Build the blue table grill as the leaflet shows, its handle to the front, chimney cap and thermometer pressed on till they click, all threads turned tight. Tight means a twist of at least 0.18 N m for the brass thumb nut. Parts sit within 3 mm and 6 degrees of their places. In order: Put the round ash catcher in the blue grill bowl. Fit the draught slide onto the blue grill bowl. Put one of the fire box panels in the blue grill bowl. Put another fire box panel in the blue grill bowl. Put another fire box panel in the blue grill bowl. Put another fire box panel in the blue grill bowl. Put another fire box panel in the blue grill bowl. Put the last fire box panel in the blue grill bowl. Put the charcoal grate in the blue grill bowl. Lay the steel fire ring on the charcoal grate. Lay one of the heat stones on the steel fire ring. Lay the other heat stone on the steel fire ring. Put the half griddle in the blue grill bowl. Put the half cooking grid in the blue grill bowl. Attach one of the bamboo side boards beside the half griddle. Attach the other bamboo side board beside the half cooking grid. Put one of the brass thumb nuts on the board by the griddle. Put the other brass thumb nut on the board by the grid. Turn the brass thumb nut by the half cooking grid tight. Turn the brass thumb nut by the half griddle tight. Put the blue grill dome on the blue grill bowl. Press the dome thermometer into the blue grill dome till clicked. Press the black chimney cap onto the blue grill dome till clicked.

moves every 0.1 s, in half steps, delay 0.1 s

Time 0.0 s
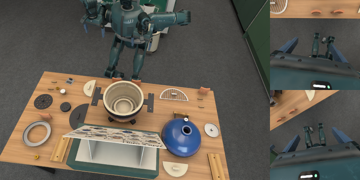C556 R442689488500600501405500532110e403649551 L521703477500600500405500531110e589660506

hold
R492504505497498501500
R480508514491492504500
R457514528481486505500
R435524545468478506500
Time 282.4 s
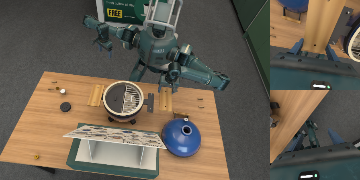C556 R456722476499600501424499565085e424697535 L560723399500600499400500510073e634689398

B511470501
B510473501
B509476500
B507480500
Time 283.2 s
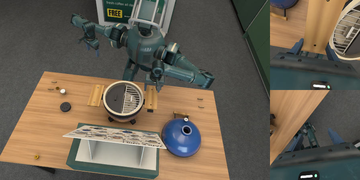C556 R436722478499600501424499565085e401697536 L540723401500600499400500509073e612689401

hold
hold
hold
hold
L501496487
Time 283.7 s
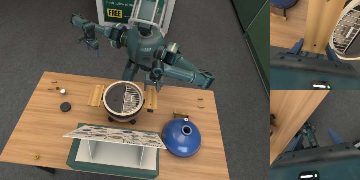C556 R435722478499600501424499565085e401697536 L540723401500600499400500509073e612689401

L502494473
L505502465
L505512465
L503518476
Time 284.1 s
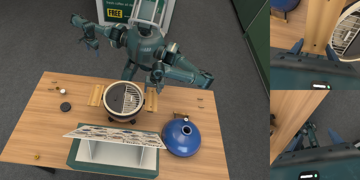C556 R435722478499600501424499564085e401697536 L540723396500600499400500509073e612690401

L501520491
hold
L500504500
hold
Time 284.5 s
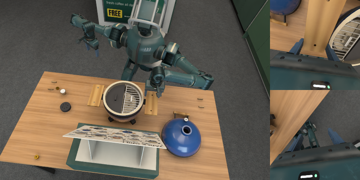C556 R435722478499600501424499564085e401697536 L541726393500600499400500509073e613692400

hold
hold
L500500507
L501504514
L502506524
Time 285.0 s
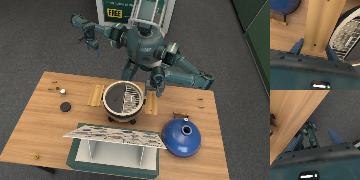C556 R435722478499600501424499564085e401697536 L541727394500600499400500509073e613692400

L502508532501498498500
L502508527
L500506519
L501502510
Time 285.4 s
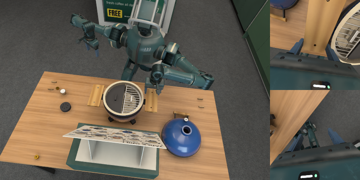C556 R435722478499600501424499564085e401697536 L541728399501600499400501508073e613692401

hold
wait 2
L498502499
L498504499
L500508500
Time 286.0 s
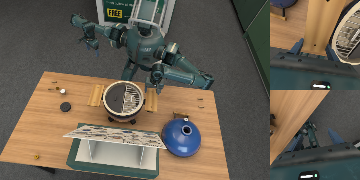C556 R435722478499600501424499564085e401697536 L541729400501600499400501508073e613692401

L500510500
L500510500
L500510500
L500510500
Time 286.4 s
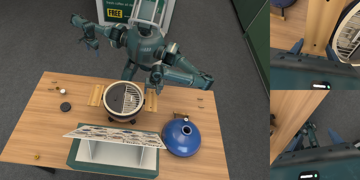C556 R435722478499600501424499564085e401697536 L541731400501600499400501508073e614693400

L500510500
L500508500
L500508500
L500510500
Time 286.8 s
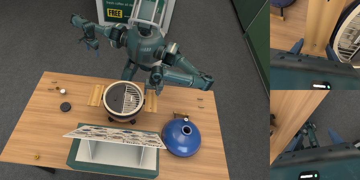C556 R435722478499600501424499564085e401697536 L541733400501600499400501508073e614694400

L500510500
L500510500
L500508500e499496502
L500508500
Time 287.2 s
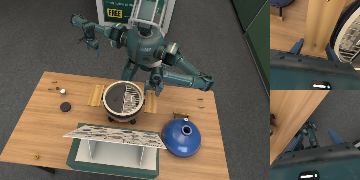C556 R435722478499600501424499564085e401697536 L541735400500600499400500508073e615695401

hold
L500500500
hold
hold
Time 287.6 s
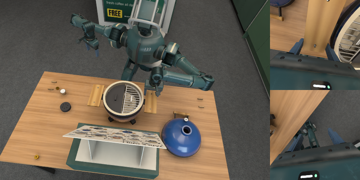C556 R435722478499600501424499564085e401697536 L541735400500600499400500508073e615694401

hold
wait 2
L500500500500500500512
hold
hold
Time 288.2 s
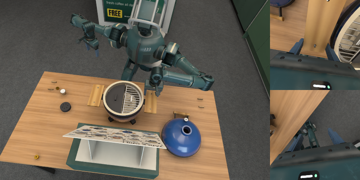C556 R435722478499600501424499564085e401697536 L541735400501600499400501508074e614694401

hold
hold
hold
R490506494500504500460 L502492501
R474514485500510500460 L502482501
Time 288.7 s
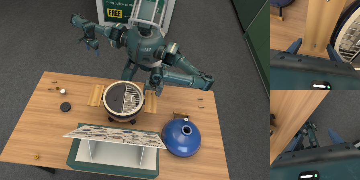C556 R435722478499600501424499564085e401697536 L541735400501600499400501508085e614694401

R454526472500518500460 L500468500
R438538460498524499468 L503456502
R424546452498530499500 L523456509
R415548447498534499500 L547464519501504498500
